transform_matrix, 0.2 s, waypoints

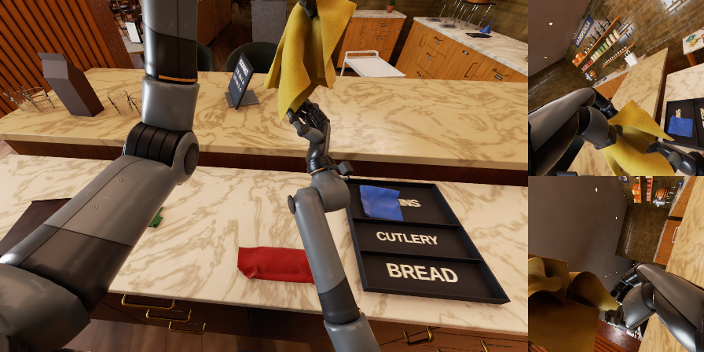R 606 -23 391, 36 77 53, 87 -48 10, 24, tips 17 26 124, 25 67 125, 6 67 125, -14 67 121. L 562 -30 589, 20 -22 -95, -64 70 -30, 0, tips 18 -43 121, 24 -57 124, 6 -58 124, -13 -54 121. Base. Head 6 46. Camera 131 8 644, 69 7 -72, 10 -100 0
right matrix: -0.335 0.870 0.362 0.606 -0.421 -0.482 0.769 -0.023 0.843 0.105 0.527 0.391; gripper: 0.024; thumb: 0.017 0.026 0.124; index: 0.025 0.067 0.125; middle: 0.006 0.067 0.125; ring: -0.014 0.067 0.121
left matrix: -0.737 -0.644 0.204 0.562 -0.676 0.703 -0.221 -0.030 -0.001 -0.300 -0.954 0.589; gripper: 0.000; thumb: 0.018 -0.043 0.121; index: 0.024 -0.057 0.124; middle: 0.006 -0.058 0.124; ring: -0.013 -0.054 0.121
base: 0.000 0.000 0.000
head: 0.098 0.799

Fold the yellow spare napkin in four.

right matrix: -0.334 0.870 0.364 0.609 -0.419 -0.483 0.769 -0.018 0.844 0.104 0.526 0.395; thumb: 0.017 0.026 0.123; index: 0.025 0.067 0.124
left matrix: -0.737 -0.644 0.203 0.562 -0.676 0.703 -0.221 -0.030 0.000 -0.301 -0.954 0.589; thumb: 0.021 -0.062 0.112; index: 0.023 -0.044 0.118; middle: 0.006 -0.051 0.121
